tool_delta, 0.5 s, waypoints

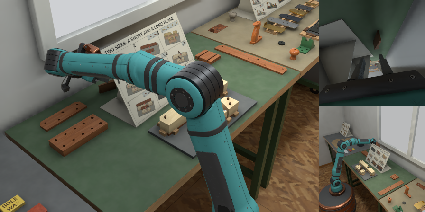R -229 784 1247, 53 62 57, -74 1 68, 40. Base. Camera 1730, 0 60 80, 100 1 0

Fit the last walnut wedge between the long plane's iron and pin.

R486525555498499500500
